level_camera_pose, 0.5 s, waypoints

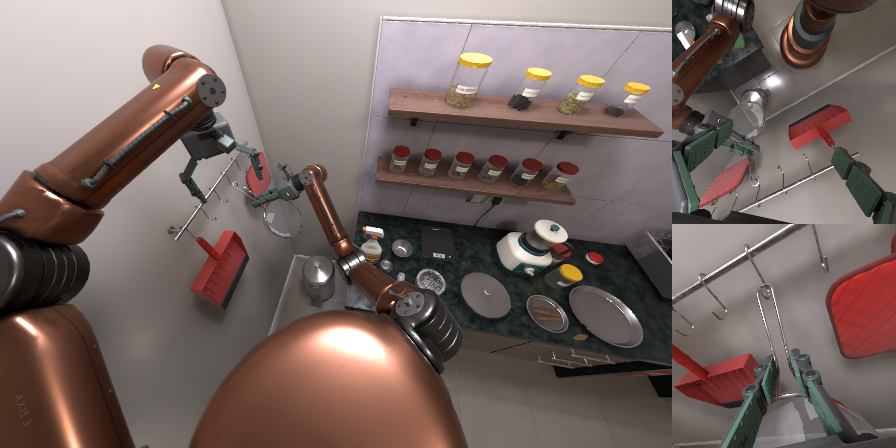R -311 658 618, -89 44 -8, 2 20 98, 24. L -273 415 435, 0 100 0, -82 0 -57, 138. Camera 1075, 0 79 61, 100 0 0
R422664405411544492502520598024 L432604359500600500418500443138

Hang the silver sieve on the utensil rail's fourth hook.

R413671406401510499500512599000
